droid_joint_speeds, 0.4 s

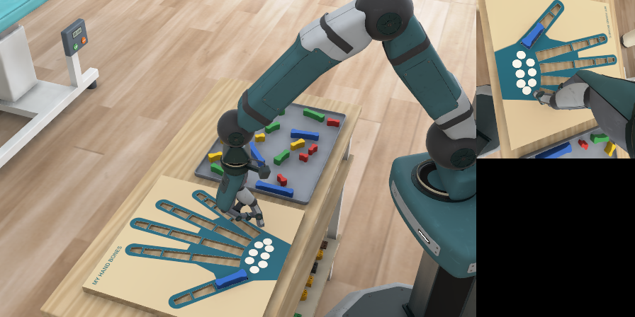R joints 14 27 113 39 -18, 458 -97 55, -59 -4 -80, 80 5 -60, 0, tips 55 41 118, 21 45 119, 5 41 64. Torso joints 530. Base. Camera 727 819 1001, -19 -75 -64, -97 25 0

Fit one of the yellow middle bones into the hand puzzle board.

[0.65, -0.13, 0.22, -0.09, -0.71, 1.00, 0.000, 0.000, 0.000, 0.000, 0.000, 0.000, 0.000, 0.000, 0.000, 0.000, 0.000, 0.000, 0.000]
